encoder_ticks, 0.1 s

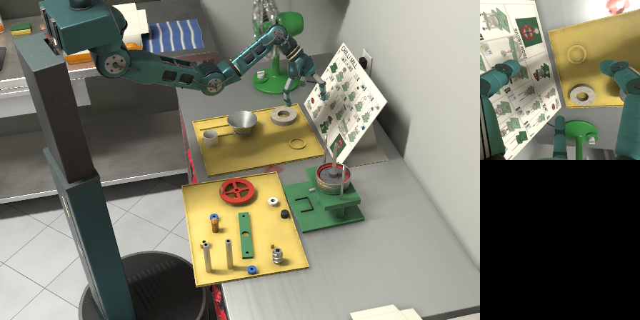R joints 8 55 65 -33 -84 -133, 688 -155 235, 15 -7 -99, -48 87 -13, 119, tips 0 -68 152, 59 34 153, -59 34 153. Torso joints 734. Base. Camera -349 -1490 1356, 38 67 -64, 85 -52 -4
2142,2678,2784,1673,1091,536,119,0,-68,152,59,34,153,-59,34,153,734,0,0,2048

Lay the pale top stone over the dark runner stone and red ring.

2118,2682,2763,1717,1122,482,119,0,-69,153,59,34,152,-59,34,152,734,0,0,2048
